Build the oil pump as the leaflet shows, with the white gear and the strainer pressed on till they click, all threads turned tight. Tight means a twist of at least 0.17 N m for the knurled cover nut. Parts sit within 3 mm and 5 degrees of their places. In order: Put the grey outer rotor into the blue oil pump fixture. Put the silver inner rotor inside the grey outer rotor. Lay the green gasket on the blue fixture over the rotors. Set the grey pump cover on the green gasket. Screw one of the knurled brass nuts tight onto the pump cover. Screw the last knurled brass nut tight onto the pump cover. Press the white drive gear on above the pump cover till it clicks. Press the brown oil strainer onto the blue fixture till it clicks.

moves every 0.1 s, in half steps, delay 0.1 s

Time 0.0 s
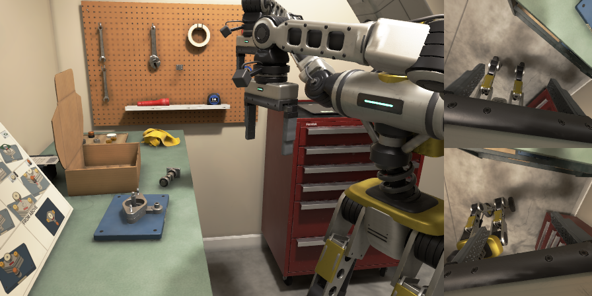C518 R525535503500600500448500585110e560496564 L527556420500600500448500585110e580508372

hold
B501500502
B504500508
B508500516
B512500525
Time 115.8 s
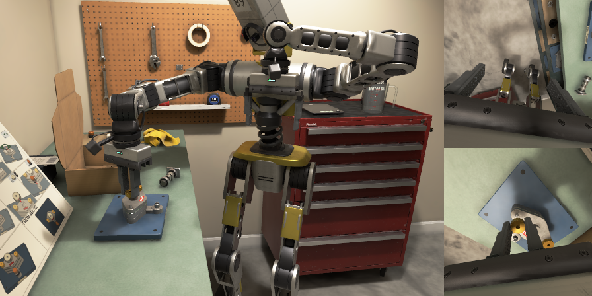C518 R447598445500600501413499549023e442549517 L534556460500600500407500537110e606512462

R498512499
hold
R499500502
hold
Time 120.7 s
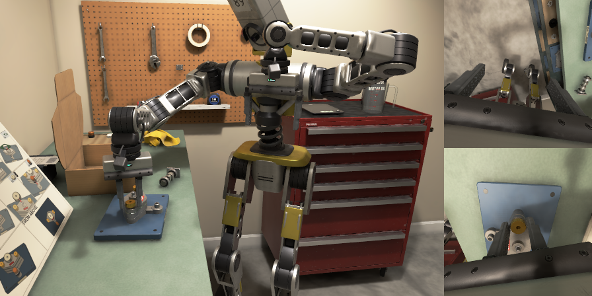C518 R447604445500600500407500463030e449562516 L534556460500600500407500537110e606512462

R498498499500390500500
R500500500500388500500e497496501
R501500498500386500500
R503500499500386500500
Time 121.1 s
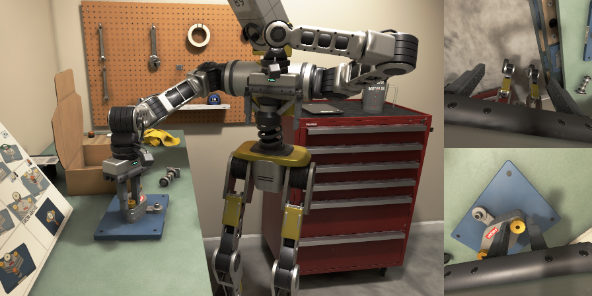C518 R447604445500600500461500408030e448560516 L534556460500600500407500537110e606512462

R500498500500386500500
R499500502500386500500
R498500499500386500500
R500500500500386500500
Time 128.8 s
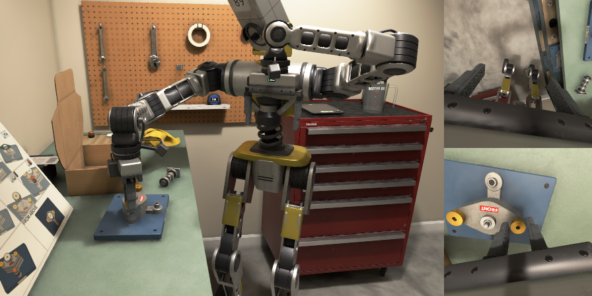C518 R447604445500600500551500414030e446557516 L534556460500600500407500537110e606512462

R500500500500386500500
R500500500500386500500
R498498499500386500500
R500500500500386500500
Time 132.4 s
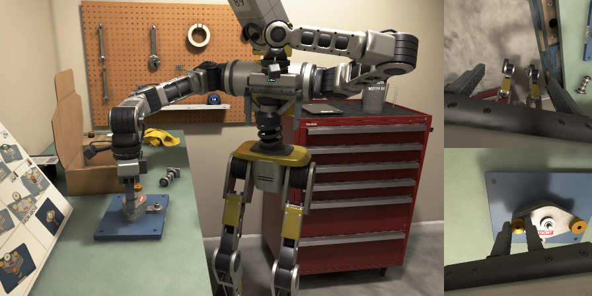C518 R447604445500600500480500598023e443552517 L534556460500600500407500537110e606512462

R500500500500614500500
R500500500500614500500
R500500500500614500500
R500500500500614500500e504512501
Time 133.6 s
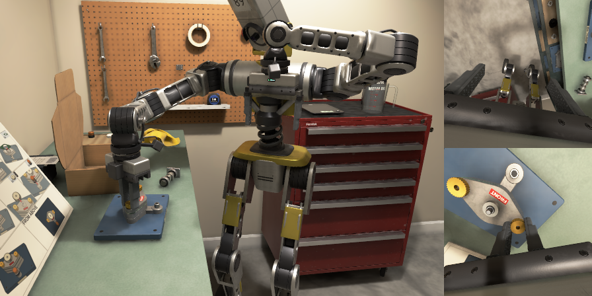C518 R447604445500600500574500432023e445556516 L534556460500600500407500537110e606512462

R500500500500614500500
R500500500500614500500
R500500500500614500500
R500500500500614500500
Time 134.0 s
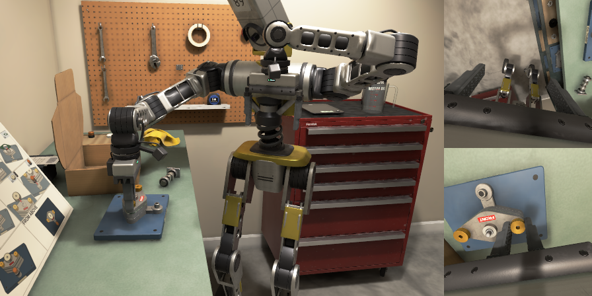C518 R447604445500600500500500400023e446559516 L534556460500600500407500537110e606512462

R500500500500614500500
R500500500500614500500
R500500500500614500500
R500500500500606500500
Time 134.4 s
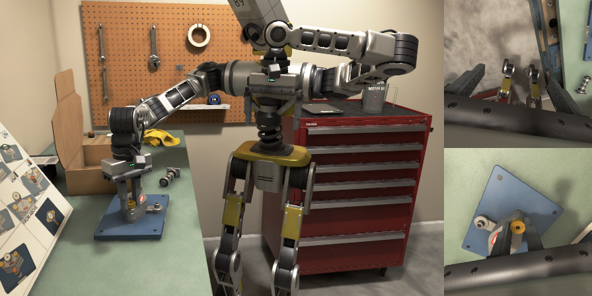C518 R447604445500600500426500433023e448561516 L534556460500600500407500537110e606512462

R500500500500568500500
R500500500500526500500
hold
hold
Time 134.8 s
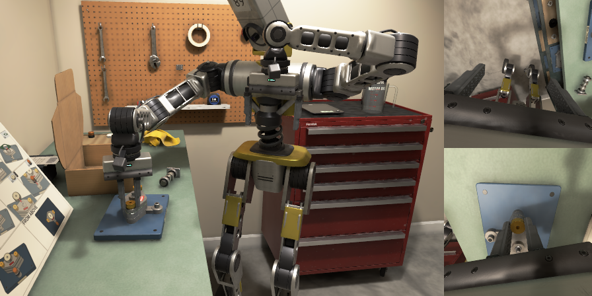C518 R447604445500600500405500468023e448562516 L534556460500600500407500537110e606512462

R500500500500500500510
R500500500500500500507
hold
hold
R500500500500492500500
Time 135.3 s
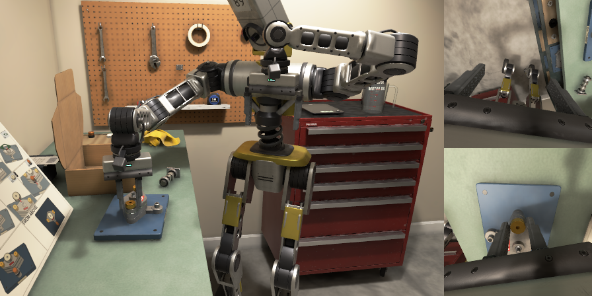C518 R447604445500600500405500468030e448562516 L534556460500600500407500537110e606512462

R500500500500454500500
R500498500500412500500
R500500500500390500500
R500500500500386500500
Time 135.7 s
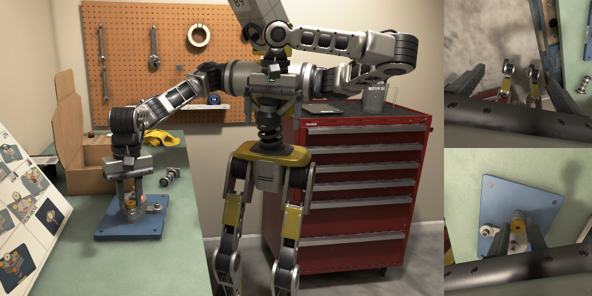C518 R447604445500600500420500440030e448561516 L534556460500600500407500537110e606512462

R500500500500386500500
R500500500500386500500e498496499
R500500500500386500500
R500500500500386500500
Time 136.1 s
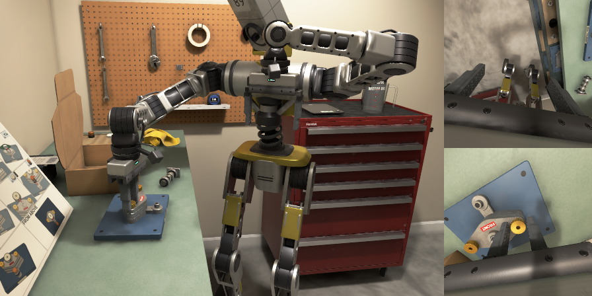C518 R447604445500600500491500400030e446559516 L534556460500600500407500537110e606512462

R498498499500386500500
R500500500500386500500
R500500500500386500500
R500500500500386500500
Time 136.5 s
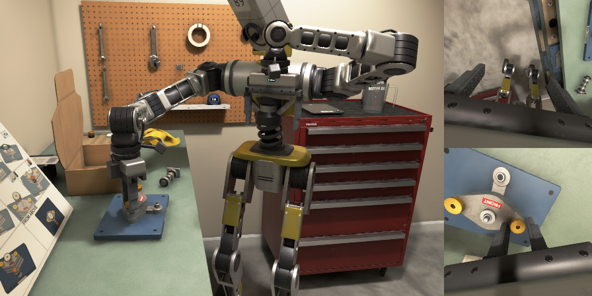C518 R447604445500600500568500427030e446557516 L534556460500600500407500537110e606512462

R500500500500386500500
R500500500500386500500
R500500500500386500500
R500500500500386500500
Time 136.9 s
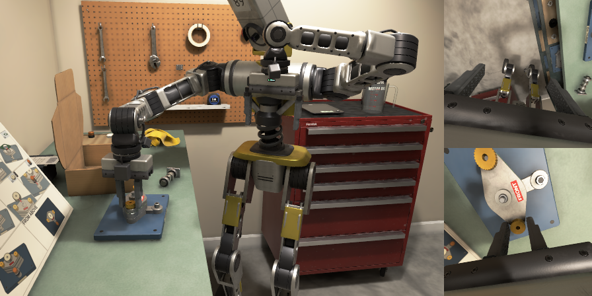C518 R447604445500600500600500501030e445555516 L534556460500600500407500537110e606512462

R500500500500386500500
R500500500501386498500
R500500500501386498500
R500498500500386500500
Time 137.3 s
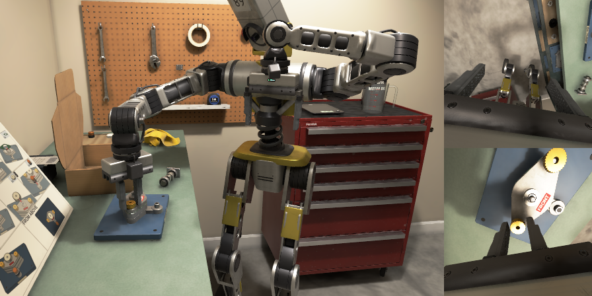C518 R447604445500600500566500575030e444553517 L534556460500600500407500537110e606512462

R500500500500386500500e499500502
R500500500500386500500
R500502500501386498500
R500498500500386500500
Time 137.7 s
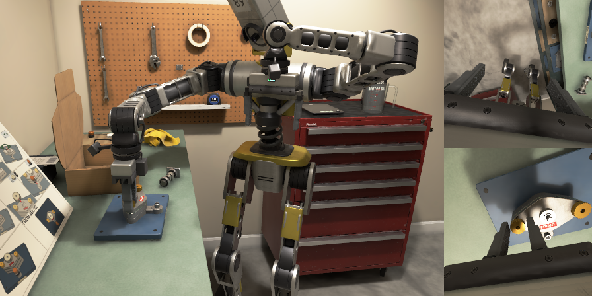C518 R447604445500600500489500599030e444552517 L534556460500600500407500537110e606512462

R500500500500386500500
R500500500500386500500
R498500499500386500500
R500500500500394500500
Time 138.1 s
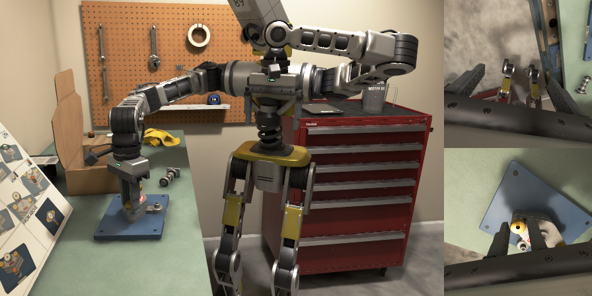C518 R447604445500600500419500558030e443551517 L534556460500600500407500537110e606512462

R500500500500432500500
R500500500500474500500
hold
hold
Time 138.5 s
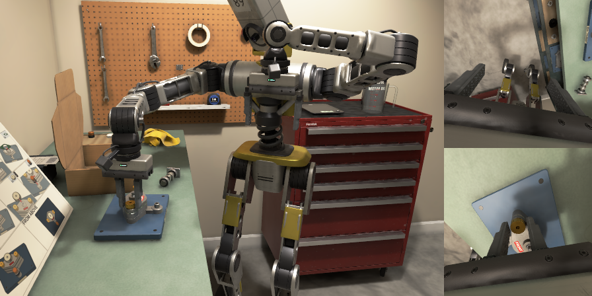C518 R447604445500600500401500511030e443550517 L534556460500600500407500537110e606512462

R500500500500500500489
hold
hold
hold
R500500500500508500493
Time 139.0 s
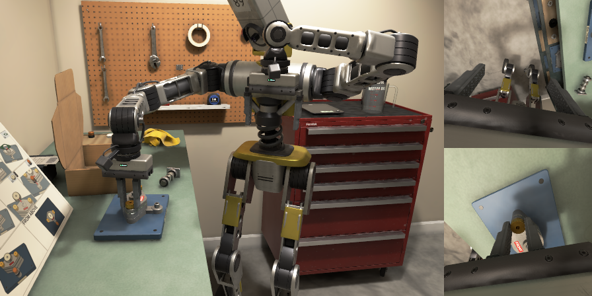C518 R447604445500600500401500511023e443550517 L534556460500600500407500537110e606512462

R500500500500546500504
R500500500500588500500
R500500500500610500500
R500500500500614500500
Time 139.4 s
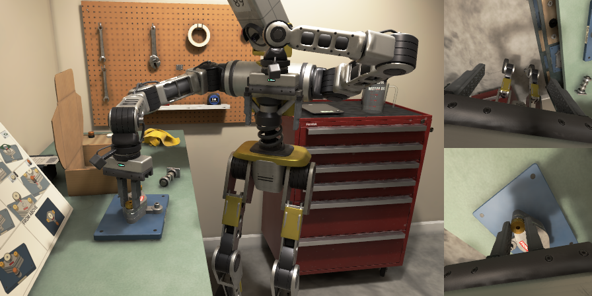C518 R447604445500600500409500542023e443550517 L534556460500600500407500537110e606512462

R500500500500614500500e504514501
R500500500500614500500
R500500500500614500500
R500500500500614500500
